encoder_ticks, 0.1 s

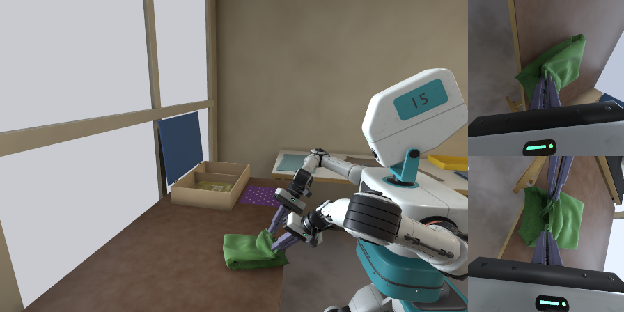R joints 97 60 -96 131 -109 52 -26, 460 -106 61, 47 45 -76, 81 11 57, 3. L joints 121 25 -118 130 -122 53 30, 448 5 62, 57 -32 -76, 81 10 57, 4. Torso joints 203. Base. Camera 508 819 631, 11 -96 -27, -99 -12 0
3151,2731,960,3540,805,2645,1754,3,3429,2338,709,3526,659,2655,2385,4,203,0,0,2048

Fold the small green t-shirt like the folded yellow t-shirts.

3144,2744,957,3559,789,2644,1764,1,3420,2332,710,3540,640,2669,2407,2,203,0,0,2048
